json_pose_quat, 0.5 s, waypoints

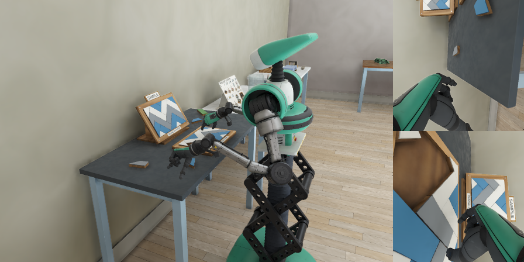R 517 -253 69, 43 -45 -79, 73 69 1, 40, tips 15 9 124, 15 83 126, 7 44 71, -10 41 63, -22 40 56. L 359 436 112, 33 55 -76, -86 51 0, 72, tips 15 12 123, 15 -105 124, 6 -43 74, -10 -40 66, -22 -39 60. Base. Camera -317 1500 773, 44 -83 -35, -89 -46 -3
{"right": {"position": [0.517, -0.253, 0.069], "rotation": [0.302, 0.376, 0.867, -0.127], "gripper": 0.040, "thumb": [0.015, 0.009, 0.124], "index": [0.015, 0.083, 0.126], "middle": [0.007, 0.044, 0.071], "ring": [-0.010, 0.041, 0.063], "little": [-0.022, 0.040, 0.056]}, "left": {"position": [0.359, 0.436, 0.112], "rotation": [0.299, -0.464, 0.816, 0.169], "gripper": 0.072, "thumb": [0.015, 0.012, 0.123], "index": [0.015, -0.105, 0.124], "middle": [0.006, -0.043, 0.074], "ring": [-0.010, -0.040, 0.066], "little": [-0.022, -0.039, 0.060]}, "base": [0.000, 0.000, 0.000]}

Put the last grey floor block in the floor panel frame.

{"right": {"position": [0.597, -0.421, 0.070], "rotation": [0.293, 0.496, 0.797, -0.181], "gripper": 0.038, "thumb": [0.015, 0.010, 0.124], "middle": [0.007, 0.044, 0.073], "ring": [-0.010, 0.040, 0.065], "little": [-0.021, 0.040, 0.059]}, "left": {"position": [0.360, 0.436, 0.112], "rotation": [0.300, -0.465, 0.816, 0.170], "index": [0.015, -0.106, 0.124], "little": [-0.021, -0.039, 0.060]}}
